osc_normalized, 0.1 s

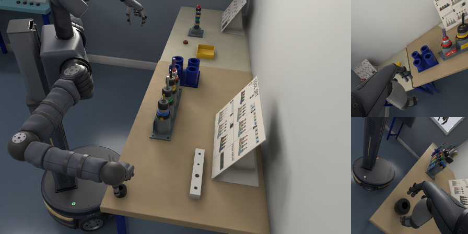R 159 -572 54, 0 0 -100, 35 94 0, 60, tips 14 9 124, 24 84 125, 6 85 125, -10 41 66, -21 39 60. L 420 299 303, 0 0 -100, -96 26 0, 46, tips 15 -16 124, 24 -77 125, 6 -78 125, -10 -40 66, -21 -39 59. Base. Camera 108 -1230 937, 28 71 -65, 95 -31 6

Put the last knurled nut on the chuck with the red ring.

[0.003, 0.001, -0.039, 0.000, 0.000, 0.000, -0.26, 0.000, 0.000, 0.000, 0.000, 0.000, 0.000, 0.000, 0.000, 0.000, 0.000, 0.000, 0.000, 0.000, 0.000, 0.000, 0.000, 0.000, 0.000, 0.000, 0.000, 0.000, 0.03, 0.000, 0.000, 0.000, 0.000, 0.000, 0.000, 0.000, 0.000, 0.000, 0.000, 0.000, 0.000, 0.000, 0.000, 0.000, 0.000, 0.000, 0.000]
